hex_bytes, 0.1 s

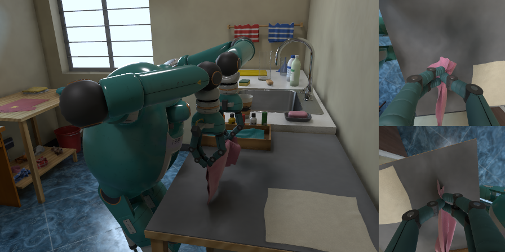R 39 374 727, 0 100 1, -91 0 42, 0, tips 0 -2 143, 12 9 144, -12 7 146. L 115 372 897, 2 100 1, 91 -1 -42, 0, tips 0 5 143, 12 -2 147, -12 -8 143. Base. Camera 524, -1 35 94, 100 4 0

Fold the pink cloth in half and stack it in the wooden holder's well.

7798387F57F6804869FF28008008008008008008008008008928127F97F67FC868FFF800800800800800800800800800800800800
